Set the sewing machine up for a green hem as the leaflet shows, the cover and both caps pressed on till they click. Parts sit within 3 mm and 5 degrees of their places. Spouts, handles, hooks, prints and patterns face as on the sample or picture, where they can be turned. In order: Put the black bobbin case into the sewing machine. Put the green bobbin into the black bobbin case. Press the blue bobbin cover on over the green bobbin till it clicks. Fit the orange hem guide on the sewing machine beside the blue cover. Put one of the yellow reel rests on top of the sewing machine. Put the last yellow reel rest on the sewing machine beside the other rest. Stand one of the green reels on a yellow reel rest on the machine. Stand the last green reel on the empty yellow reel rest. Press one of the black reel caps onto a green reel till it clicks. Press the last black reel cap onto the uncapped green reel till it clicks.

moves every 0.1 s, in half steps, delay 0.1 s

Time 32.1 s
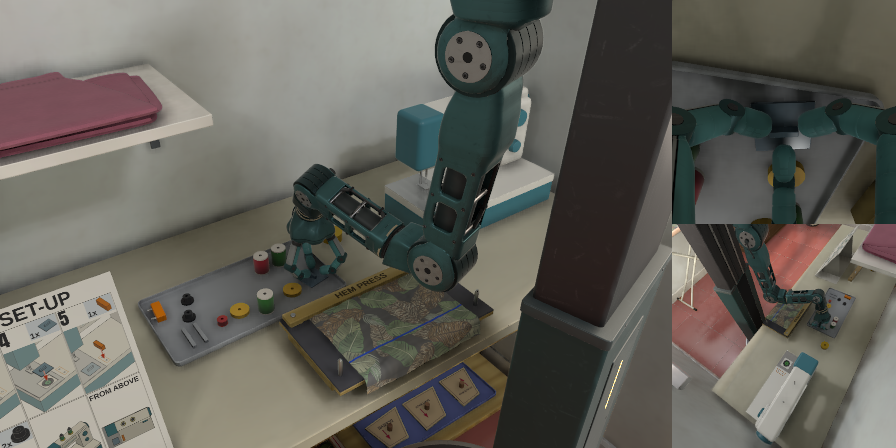C533 R487688492502600493529492405021t500482637i517510637m484509637e542638439

Rt500504500i496497500m505497500
Rt500504500i496497500m505497500
Rt500504500i495497500m499500500
Rt500502500i495497500
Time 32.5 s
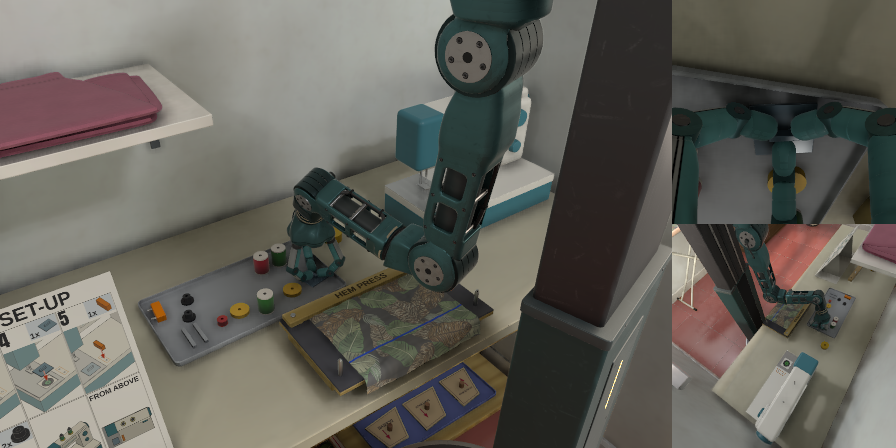C533 R487689492502600493529493405011t500486637i512507637m489506637e542638439

Rt500499499i495497499
Ri495497499
Rt500498500i495497499
Rt500502499i497499497m503498498
Rt500505498i495497495m506496496
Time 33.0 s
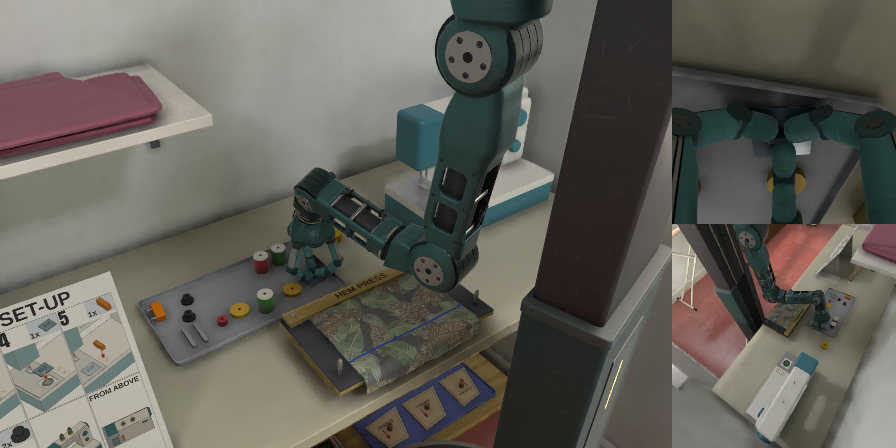C533 R487689492502600493529493405010t500486636i507504638m486508637e542638439

Rt500507497i493496493m509495494
hold
hold
hold
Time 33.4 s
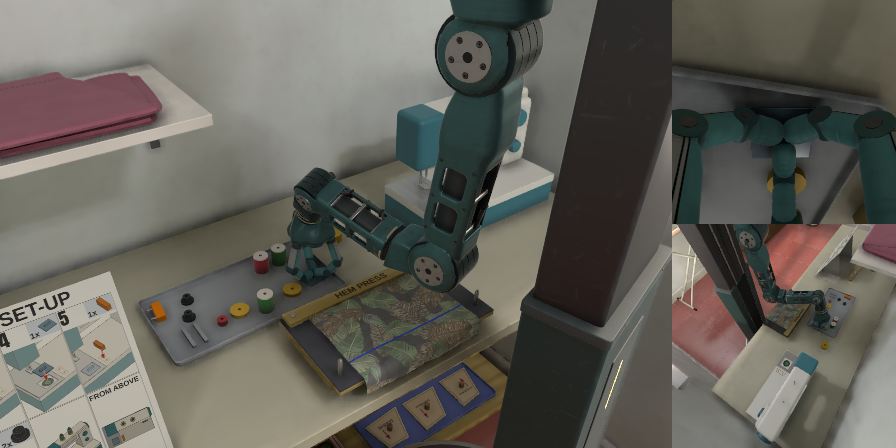C533 R487689492502600493529493405005t500491634i507504636m487507636e542638439

hold
hold
R500486500
R504472502500502500500
R518458509500512500500
